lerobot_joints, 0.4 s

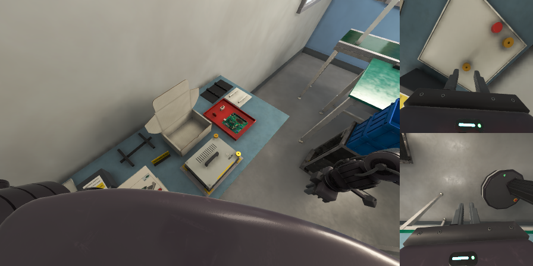R joints 95 92 -123 118 -65 -12 53, 308 -400 132, 0 1 -100, -87 49 1, 12. L joints 115 133 -128 79 -68 -13 37, 84 649 64, 0 0 -100, 4 100 0, 36. Torso joints 846. Base. Head 10 58. Camera 119 13 743, 52 9 -85, 17 -99 0
{"right_j1.pos": 94.7, "right_j2.pos": 91.6, "right_j3.pos": -122.6, "right_j4.pos": 117.7, "right_j5.pos": -64.8, "right_j6.pos": -12.3, "right_j7.pos": 52.7, "right_grip.pos": 11, "left_j1.pos": 115.2, "left_j2.pos": 132.9, "left_j3.pos": -128.0, "left_j4.pos": 78.7, "left_j5.pos": -68.3, "left_j6.pos": -13.0, "left_j7.pos": 36.6, "left_grip.pos": 33, "t1.pos": 845.9, "forward.pos": 0.0, "left.pos": 0.0, "turn_left.pos": 0.0, "pan.pos": 9.9, "tilt.pos": 57.9}

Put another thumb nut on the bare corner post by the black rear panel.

{"right_j1.pos": 94.7, "right_j2.pos": 91.6, "right_j3.pos": -122.6, "right_j4.pos": 117.7, "right_j5.pos": -64.8, "right_j6.pos": -12.3, "right_j7.pos": 52.7, "right_grip.pos": 11, "left_j1.pos": 115.8, "left_j2.pos": 132.9, "left_j3.pos": -128.4, "left_j4.pos": 78.1, "left_j5.pos": -68.1, "left_j6.pos": -13.1, "left_j7.pos": 37.6, "left_grip.pos": 33, "t1.pos": 845.9, "forward.pos": 0.1, "left.pos": -0.1, "turn_left.pos": 0.0, "pan.pos": 9.8, "tilt.pos": 57.9}
